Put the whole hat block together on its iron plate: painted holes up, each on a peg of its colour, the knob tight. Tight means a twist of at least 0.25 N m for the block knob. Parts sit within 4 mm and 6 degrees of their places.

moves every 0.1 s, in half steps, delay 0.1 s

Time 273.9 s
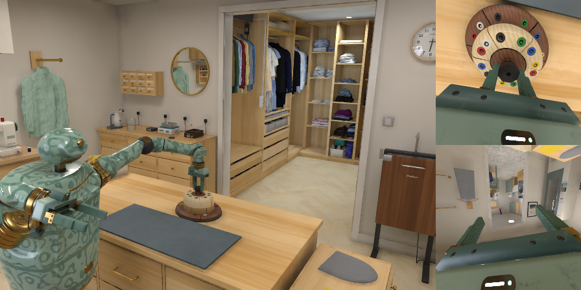C513 R428595441595528489504522597110e304574439 L475673693500600500418500557038e409602667

hold
L502500502502500498518
hold
hold
hold
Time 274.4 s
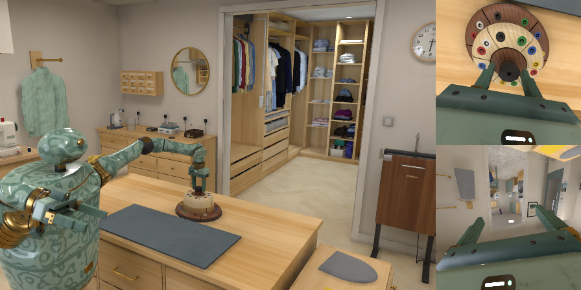C513 R428595441595528489504522597110e304574438 L475673693500600501418500558056e409603667

hold
hold
L500498500498492500500
L500498500498452500500
L498498500500412500500
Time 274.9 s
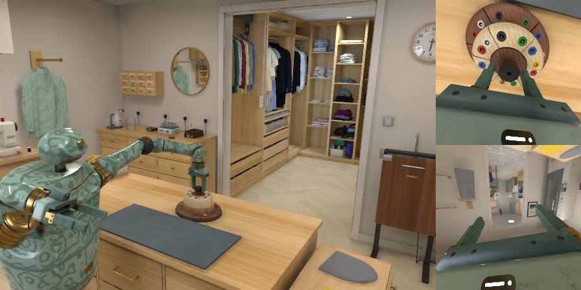C513 R428595441595528489504522597110e304574438 L475672693500600500414500552056e409603667

L498500500500394500500e498504502
L498500498500388498500
L498500500500388498500
L500498500498390498500
L500498500498390500500
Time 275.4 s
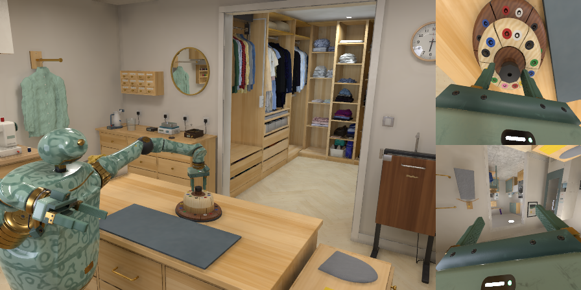C513 R428595441595528489504522597110e304574439 L475673693500600500411500454056e409603667

L500500500500390500500
L500500498500388498500
L500498498500388498500e496502504
L498498500500390500500
L498500502500390500500
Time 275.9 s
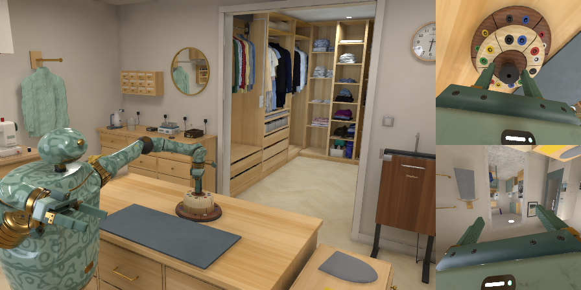C513 R428595441595528489504523597110e304574438 L475672693500600500497500400056e409602667

L500500500500390498500
L500498500500390498500
L500498500498390498500
L500500500498388498500e500500500
L500500500500388500500
